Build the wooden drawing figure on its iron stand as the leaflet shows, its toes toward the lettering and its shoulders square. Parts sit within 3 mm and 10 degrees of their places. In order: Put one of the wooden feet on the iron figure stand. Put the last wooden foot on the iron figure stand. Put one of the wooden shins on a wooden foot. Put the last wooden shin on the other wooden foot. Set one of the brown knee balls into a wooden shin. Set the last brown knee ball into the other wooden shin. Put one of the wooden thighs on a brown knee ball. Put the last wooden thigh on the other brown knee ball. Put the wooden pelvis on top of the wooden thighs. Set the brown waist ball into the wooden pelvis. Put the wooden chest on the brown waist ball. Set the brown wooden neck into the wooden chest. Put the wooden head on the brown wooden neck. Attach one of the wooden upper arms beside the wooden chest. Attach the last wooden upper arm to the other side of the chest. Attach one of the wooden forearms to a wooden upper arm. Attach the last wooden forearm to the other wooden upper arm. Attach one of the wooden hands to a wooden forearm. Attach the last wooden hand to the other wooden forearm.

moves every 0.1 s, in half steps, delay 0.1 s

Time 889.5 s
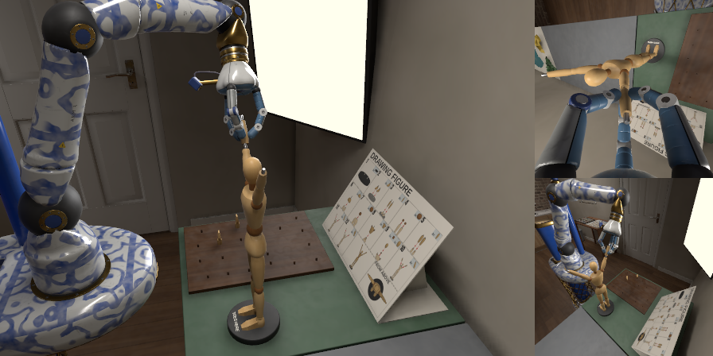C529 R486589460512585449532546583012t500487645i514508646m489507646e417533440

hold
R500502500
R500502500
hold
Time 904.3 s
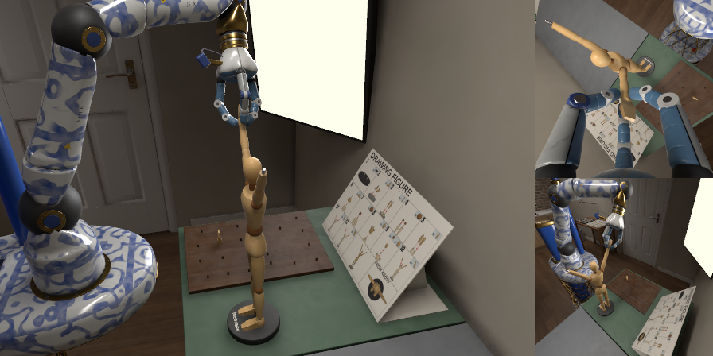C529 R485583464510585449474552581017t500484645i516509646m487508645e420534441

hold
hold
Rt500499500m499501500
R497490506
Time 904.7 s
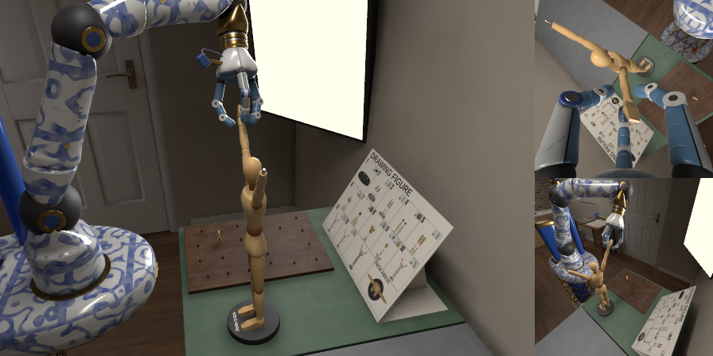C529 R485583464510585449474552581033t500475646i522513646m479512646e420534441

R495472517m499500500
R493460526
R491456530
R481468526
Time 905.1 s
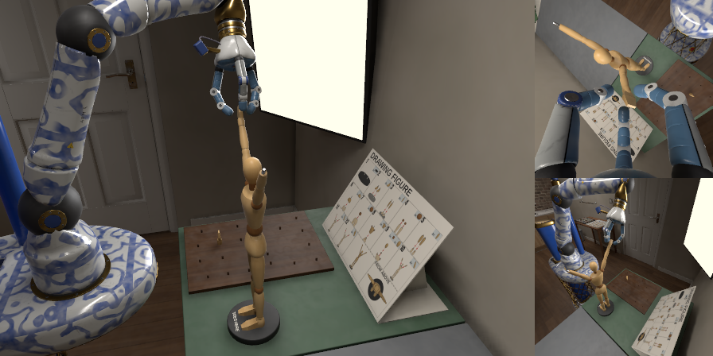C529 R484576469510585449474552581034t500475646i522513646m478513646e421534443

R467490518
R447508516
R426516522
R413520524
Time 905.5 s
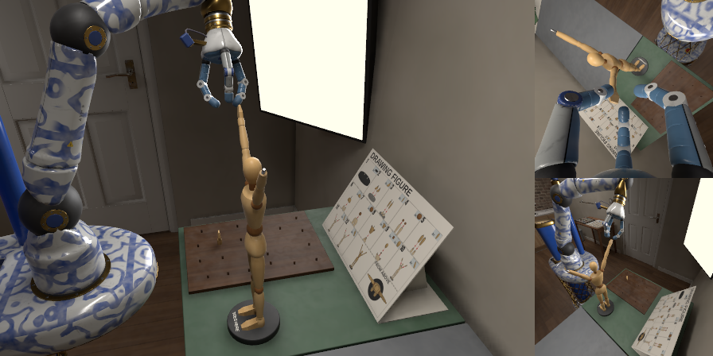C529 R475575473510585449474552581034t500475646i522513646m478512646e418534444

R409520525
R423518522
R441514517
R462508512
